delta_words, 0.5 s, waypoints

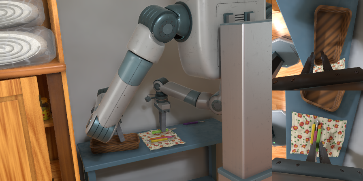R 104 590 1570, -2 100 8, -27 -8 96, 13. L -122 573 1441, 19 95 23, -28 -17 94, 26. Base. Camera 650, -2 22 97, 100 8 0

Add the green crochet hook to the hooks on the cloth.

R left 15 down 29 near 6 tipnear 4 tipright 2 open 15 L away 1 B500500500
